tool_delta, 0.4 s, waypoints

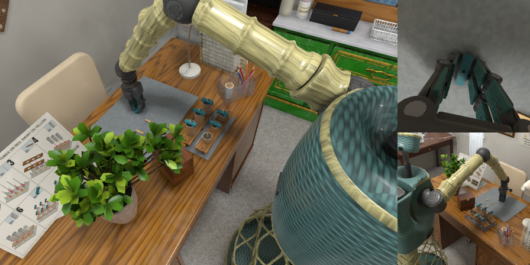R -322 907 838, 1 100 0, 95 -1 -30, 30. Base. Camera 942, -2 80 59, 100 3 0

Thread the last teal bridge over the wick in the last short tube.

R499500502500500500470 B500500500
